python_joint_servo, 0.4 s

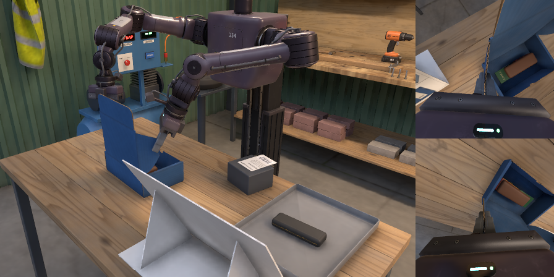R joints 104 28 -107 78 -73 12 106, 599 -133 193, 13 11 -99, -58 81 2, 2. L joints 103 48 -110 101 -53 -1 -71, 581 153 179, 37 -27 -89, -57 -82 2, 2. Torso joints 742. Base. Camera 1130 1012 666, -60 -68 -41, -75 66 1
right.servo_j([1.812, 0.492, -1.860, 1.359, -1.270, 0.215, 1.845])
right.gripper.move(0.002)
left.servo_j([1.806, 0.838, -1.913, 1.767, -0.920, -0.022, -1.231])
left.gripper.move(0.002)
torso.move(0.742)
base.move(0.000, 0.000, 0.000)

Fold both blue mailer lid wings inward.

right.servo_j([1.875, 0.426, -1.944, 1.442, -1.240, 0.166, 2.460])
right.gripper.move(0.000)
left.servo_j([1.786, 0.669, -1.868, 1.833, -1.107, -0.296, -0.572])
left.gripper.move(0.000)
torso.move(0.743)
